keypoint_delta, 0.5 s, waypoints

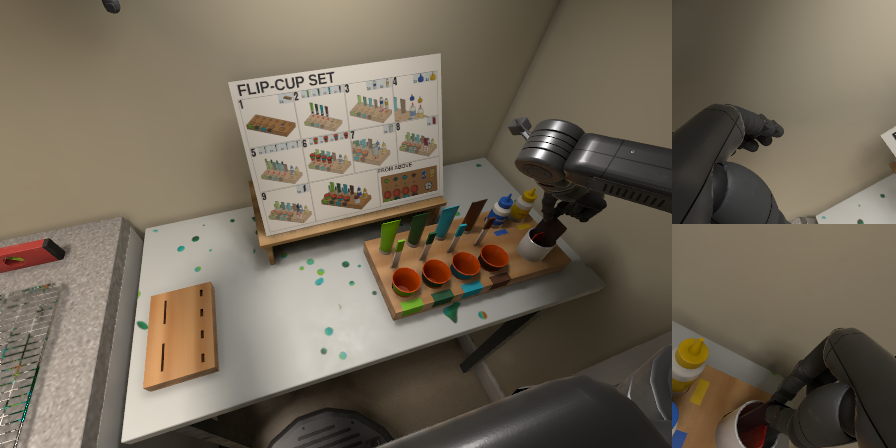R 435 467 407, 10 99 2, 98 -10 15, 0, tips 16 41 124, 17 53 125, 6 45 63, -10 43 55, -22 42 51. L -262 105 456, 0 100 0, 29 0 -96, 96, tips 15 12 123, 21 -106 124, 4 -106 125, -13 -107 122, -28 -104 102. Base. Head -17 50. Camera 618, 0 77 64, 100 0 0

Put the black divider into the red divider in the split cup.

R500537501500500499500500500t502511496i502489496m500500500r500500500l500500500 L500500500500500500500500500 B500500500 E500500
